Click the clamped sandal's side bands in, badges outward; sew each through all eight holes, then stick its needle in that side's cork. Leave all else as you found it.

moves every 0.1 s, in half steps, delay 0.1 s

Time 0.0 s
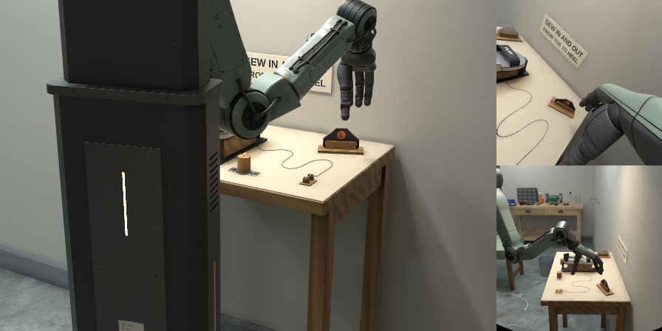C519 R564607671500600500527500596115t519487648i527625649m505626650r484626645e499590597

hold
B500500499
B500500495
B500500490
B500500484
B500500479
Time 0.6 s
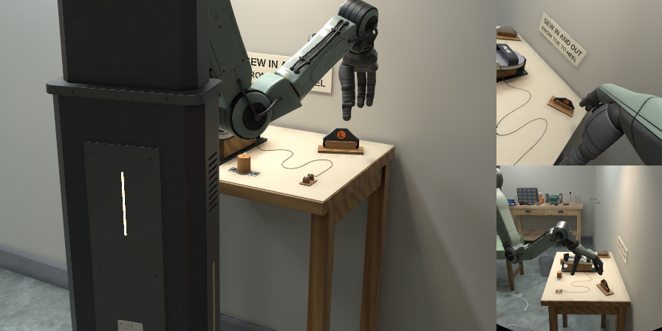C519 R565607670500600500528500596115t519487648i527625649m505626650r484626645e499590597

R501500498 B501500475
B501500471
B501500466
B500500461
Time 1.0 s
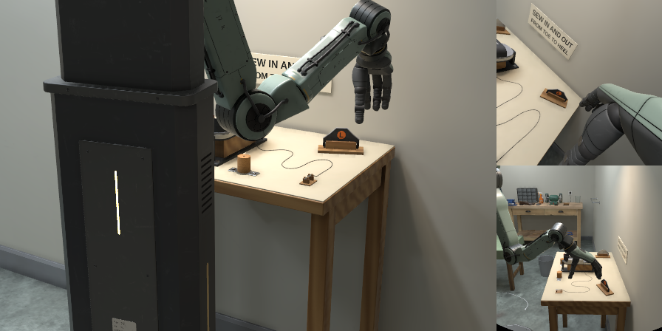C519 R573607662500600500535500594115t519487648i527625649m505626650r484626645e502590594

B501500457
B501500454
B501500450
R502500501 B501500447
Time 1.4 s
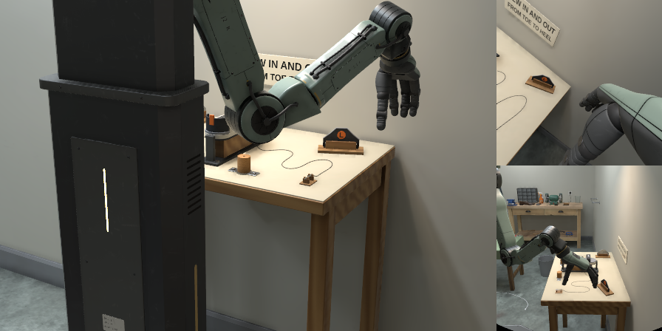C519 R586607647500600500547500588115t519487648i527625649m505626650r484626645e506590590

R501500498 B501500444
B501500441
B501500438
B501500436
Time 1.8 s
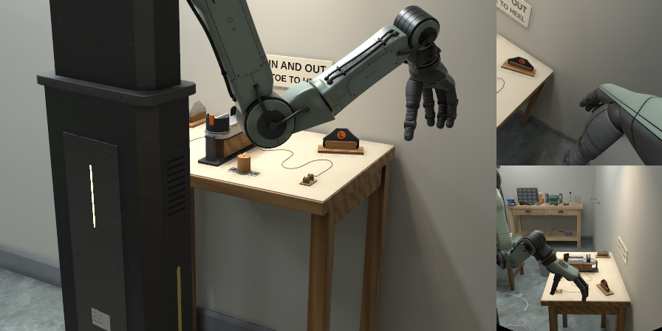C519 R598607629500600500560500580115t519487648i527625649m505626650r484626645e511590582

B501500434
B501500433
B501500432
B501500431
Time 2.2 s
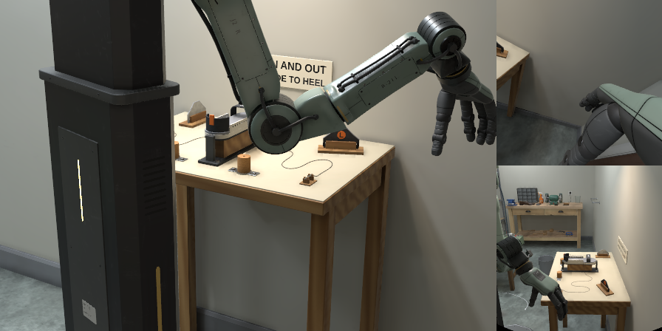C519 R610607601500600500574500567115t519487648i527625649m505626650r484626645e515590573

B501500430
B501500430
B501500431
B502500431
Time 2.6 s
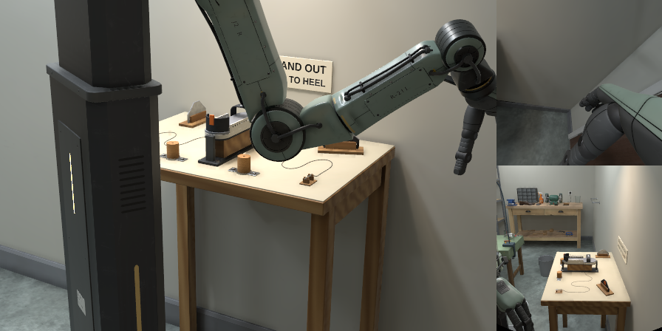C519 R615607570500600500587500549115t519487648i527625649m505626650r484626645e517590563

B502500432
B501500434
B501500436
B501500438
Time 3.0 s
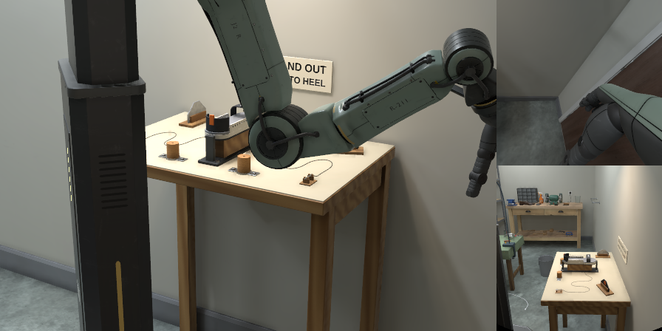C519 R614607535500600500596500528115t519487648i527625649m505626650r484626645e517590552

B501500440
B501500442
B501500445
B501500449
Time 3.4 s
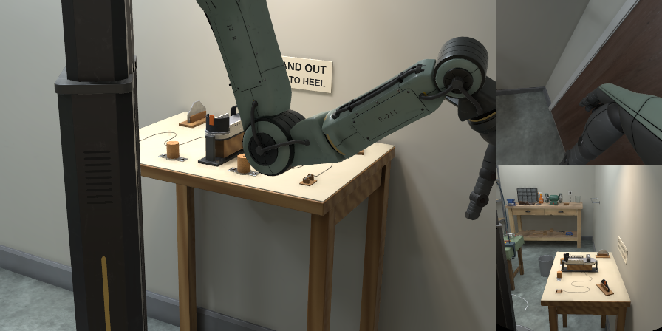C519 R607607508500600500600500509115t519487648i527625649m505626650r484626645e515590543

B501500453
B501500456
B501500460
B500500465
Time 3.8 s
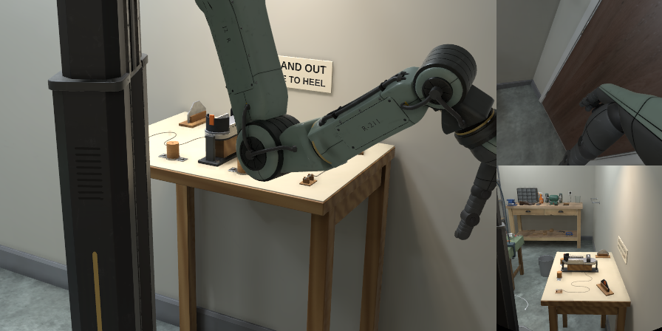C519 R598607488500600500600500494115t519487648i527625649m505626650r484626645e513590536

B500500469
B501500473
R501498503 B501500478
B500500484
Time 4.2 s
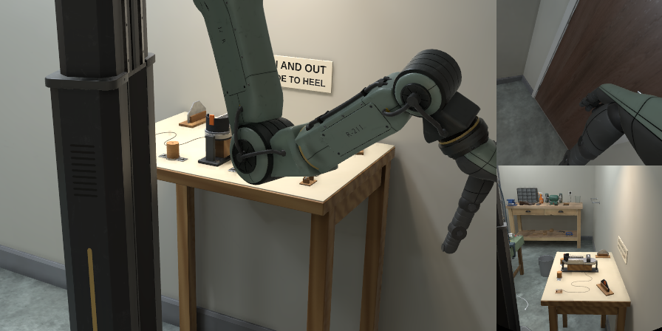C519 R591607476500600500599500485115t519487648i527625649m505626650r484626645e510590532

R502500501 B500500489
B500500493
B499500497
B492500499
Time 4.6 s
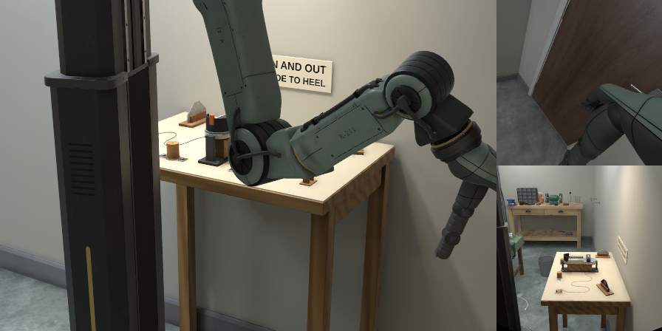C519 R587607471500600500598500481115t519487648i527625649m505626650r484626645e509590530

B480500499
B468500498
B458500497
B451500496
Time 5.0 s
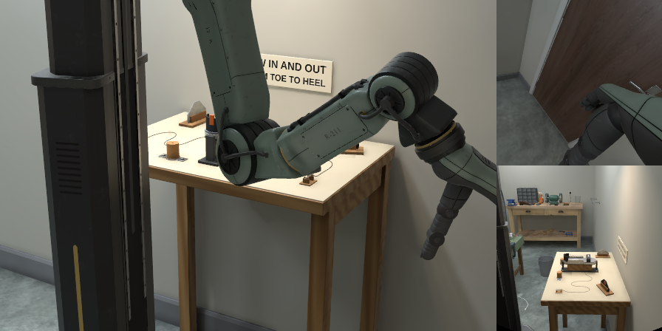C519 R580607472500600500598500480115t519487648i527625649m505626650r484626645e501590532

B447500496
B446500496
B449500496
B454500496
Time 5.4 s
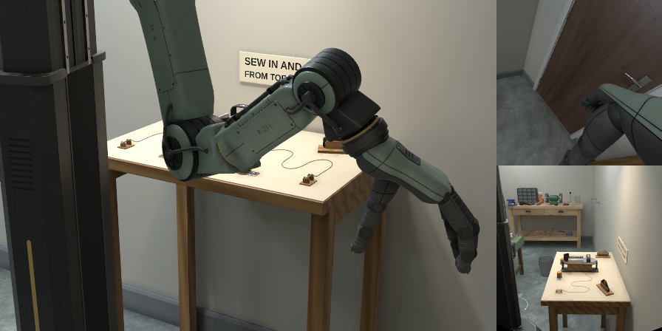C519 R556607475500600500598500479115t519487648i527625649m505626650r484626645e478590536

B462500496
R504502500 B473500497
B485500499
B496500501
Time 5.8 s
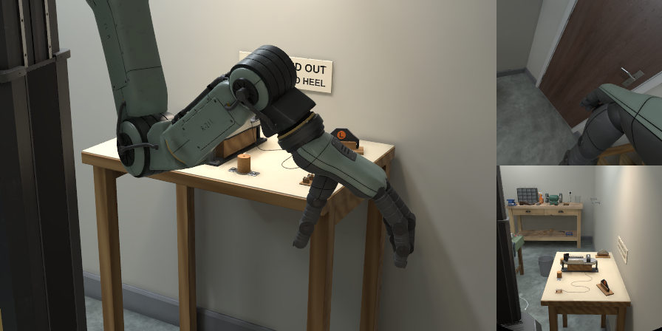C519 R537606478501600500597499478115t519487648i527625649m505626650r484626645e461590539

B500500505
B501500511
B500500518
B500500524
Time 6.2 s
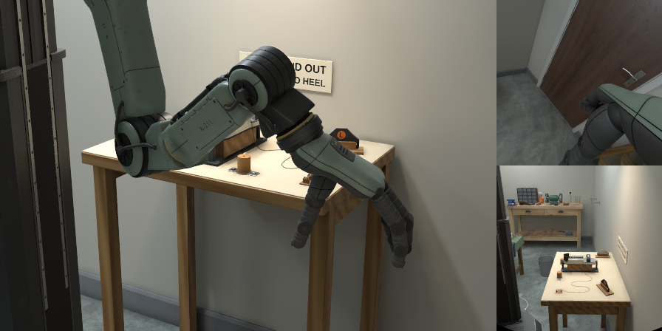C519 R539607479500600500598500479115t519487648i527625649m505626650r484626645e461590540

B500500529
R502500501 B500500534
B500500539
R501500503 B500500544
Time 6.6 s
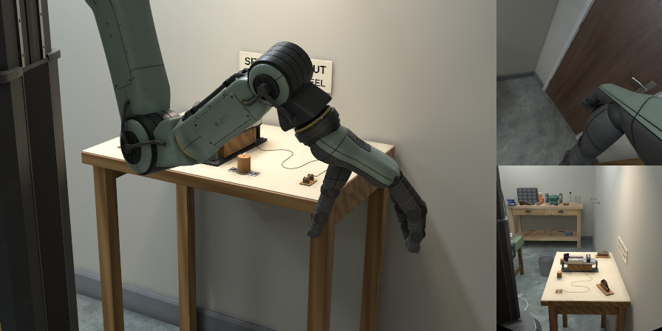C519 R546607490500600500599500488115t519487648i527625649m505626650r484626645e463590544

B500500548
B500500552
B500500556
B500500560
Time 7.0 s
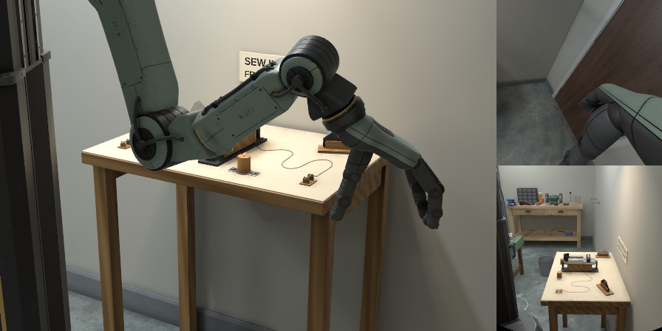C519 R555607507500600500600500500115t519487648i527625649m505626650r484626645e467590550

B500500562
B500500564
B500500566
B500500568
